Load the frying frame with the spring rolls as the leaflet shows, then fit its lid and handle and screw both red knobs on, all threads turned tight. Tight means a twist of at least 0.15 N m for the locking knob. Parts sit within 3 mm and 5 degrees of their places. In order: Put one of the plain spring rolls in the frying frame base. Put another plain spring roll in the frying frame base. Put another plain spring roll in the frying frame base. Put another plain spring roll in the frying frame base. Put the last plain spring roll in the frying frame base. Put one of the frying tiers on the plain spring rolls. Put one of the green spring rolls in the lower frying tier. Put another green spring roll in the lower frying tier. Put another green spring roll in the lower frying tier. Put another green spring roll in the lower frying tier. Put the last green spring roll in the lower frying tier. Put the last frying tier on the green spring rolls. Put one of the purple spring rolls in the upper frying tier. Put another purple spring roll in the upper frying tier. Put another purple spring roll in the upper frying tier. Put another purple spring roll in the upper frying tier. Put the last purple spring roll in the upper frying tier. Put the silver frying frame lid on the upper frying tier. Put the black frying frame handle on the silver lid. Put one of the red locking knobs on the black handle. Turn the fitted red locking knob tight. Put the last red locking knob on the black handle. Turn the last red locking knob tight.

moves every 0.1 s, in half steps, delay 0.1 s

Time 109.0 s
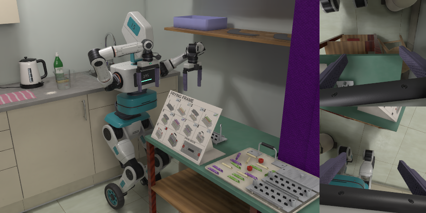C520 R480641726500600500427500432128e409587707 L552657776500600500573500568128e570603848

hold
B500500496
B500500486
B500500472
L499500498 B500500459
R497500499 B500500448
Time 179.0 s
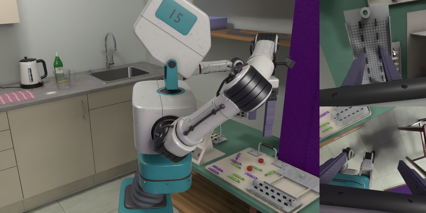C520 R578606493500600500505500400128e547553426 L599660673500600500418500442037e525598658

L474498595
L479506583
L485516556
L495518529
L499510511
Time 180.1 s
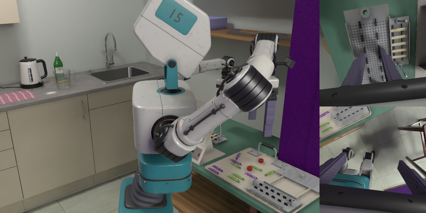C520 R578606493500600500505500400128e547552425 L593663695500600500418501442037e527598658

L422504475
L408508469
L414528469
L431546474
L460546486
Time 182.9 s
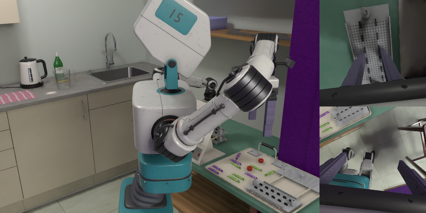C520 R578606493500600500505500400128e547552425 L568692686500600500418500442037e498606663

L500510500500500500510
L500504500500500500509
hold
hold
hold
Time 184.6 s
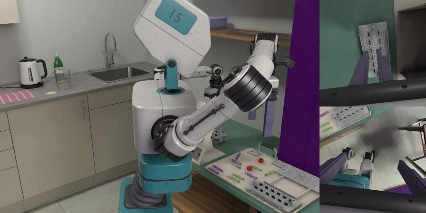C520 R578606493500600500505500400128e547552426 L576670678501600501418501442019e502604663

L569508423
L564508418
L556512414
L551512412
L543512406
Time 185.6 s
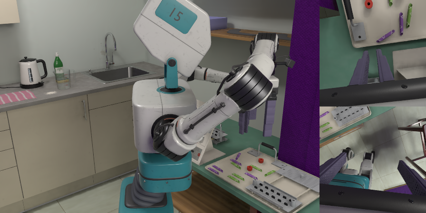C520 R578606493500600500505500400128e547552425 L603675629500600501419500442019e534598655

L486510399
L476510401
L468512403
L463512405
L459510406
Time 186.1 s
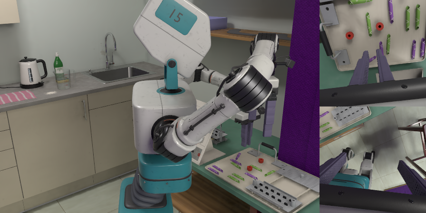C520 R578606493500600500505500400128e547552426 L598678601500600501419500442019e543598649

L453514408e535498472
L451522415e536500469
L458538430e534510470
L468552447
L482546470
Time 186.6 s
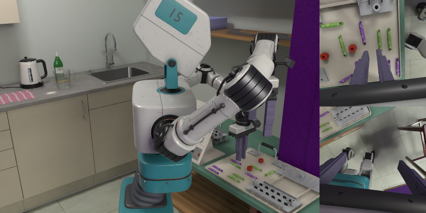C520 R578606493500600500505500400128e547552425 L587684577500600501419501442019e553598641

L494532487
L497518497
hold
hold
hold
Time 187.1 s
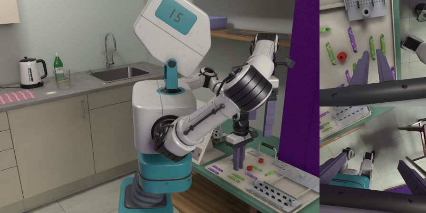C520 R578606493500600500505500400128e547552425 L584692573500600500419500442019e556602639

hold
L502518499
L504538499
L504546499
L500540500
L500526500
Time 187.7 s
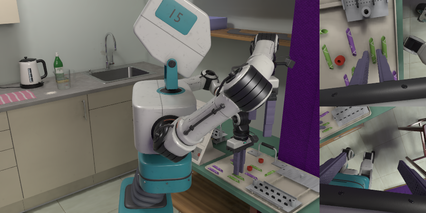C520 R578606493500600500505500400128e547552425 L584699573500600500418500442019e557606638

L500512500
L500504500
L500502500
hold
L500500500500500500493
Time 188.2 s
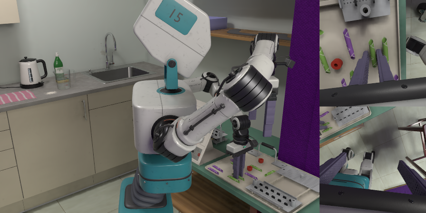C520 R578606493500600500505500400128e547552425 L584703573500600500419500442019e557608637

hold
hold
hold
hold
hold
hold
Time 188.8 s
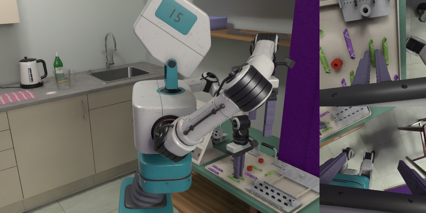C520 R578606493500600500505500400128e547552425 L584703573500600500419500442012e557608637

hold
L500474500
L500446500
L500420500500492500500e489456512
L500402500500482500500e489446510
L501392504500474500500
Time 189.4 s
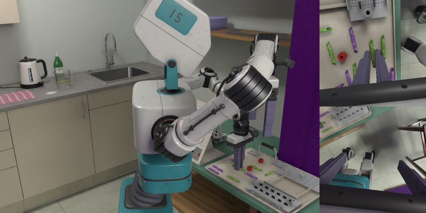C520 R578606493500600500505500400128e547552425 L584689573500600500421500438012e556602639

L501394515501470502500
L504412539501468502500
L507434565500468500500
L508464590500468500500
L511486604501468502500
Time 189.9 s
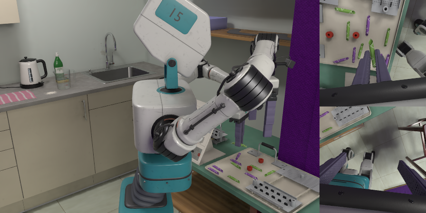C520 R578606493500600500505500400128e547552425 L586665584501600499442500418012e547592646

L509498611501466502500
L504502610502466499500
L500502609502468499500
L498502610503468501500
L494502609503468501500
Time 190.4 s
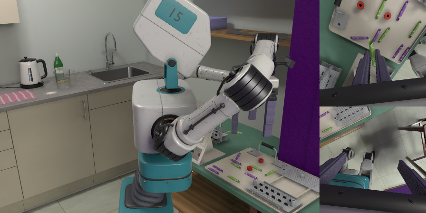C520 R578606493500600500505500400128e547552425 L587664611501600499468500405012e527596658

L489502609500468500500
L485502608500466500500
L480502607502466499500
L476502607502468499500
L474502605503468501500
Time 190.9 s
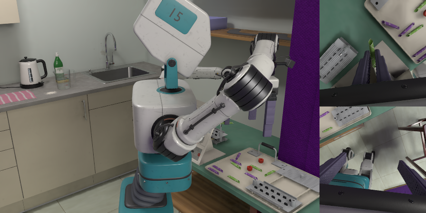C520 R578606493500600500505500400128e547552425 L582665644500600499502499400012e511601662

L469502605503468501500
L466500602502468499500
L462500601502466499500
L457502600500466500500
L455502599500468500500e472514499
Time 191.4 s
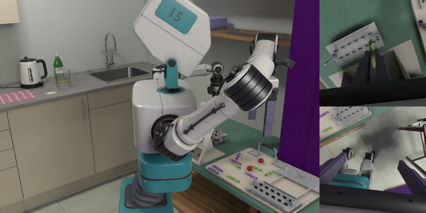C520 R578606493500600500505500400128e547552425 L574665670500600500531500405012e499604663

L451504596503468501500e477514499
Re499500503 L453514589503472501500e483512499
L460524576502478499500
L474530549502486499500
L488530521503494501500
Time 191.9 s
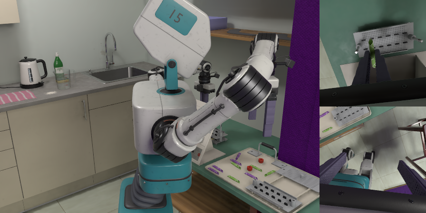C520 R578606493500600500506500400128e547552426 L561668695501600499556499417012e493607663

L497518505
hold
L500500500
hold
hold
L503522501
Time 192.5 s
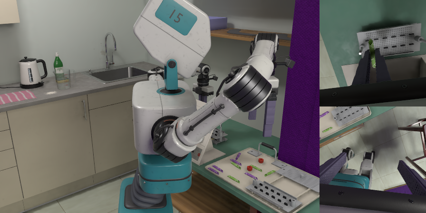C520 R578606493500600500505500400128e547552426 L559673698500600500558500418012e493607663

L503548501
L503570501
L503578501
L500566500
L500544500
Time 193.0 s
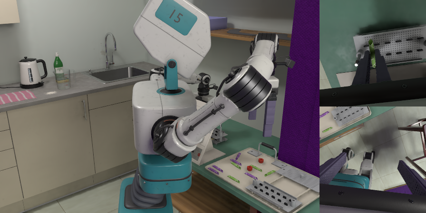C520 R578606493500600500505500400128e547552426 L560687698500600500558500418012e495607663

L500526500
L500514500500500500506
L500506500
hold
hold
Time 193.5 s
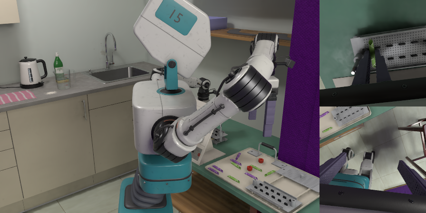C520 R578606493500600500505500400128e547552426 L560694698500600500558500418012e496607663

hold
hold
L500478500
L502452499
L508428493500506500500
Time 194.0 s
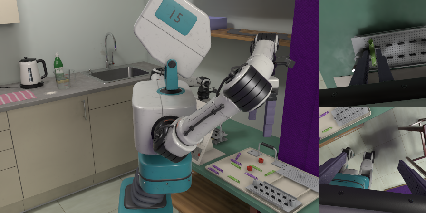C520 R578606493500600500505500400128e547552426 L560692698500600500558500418018e496607663

L520416485500514500500
L543430469500522500500
L562456452500528500500
L573480440499530503500
L577496433499530503500e560482497
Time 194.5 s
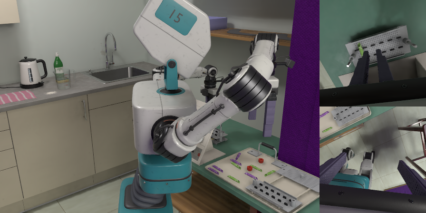C520 R578606493500600500505500400128e547552426 L571673690501600500542500409018e498605663

Re501496497 L573504426500530500500e555478495
L564506420499530498500
L556502414499530498500
L545504407500532500500
L536504404500532500500
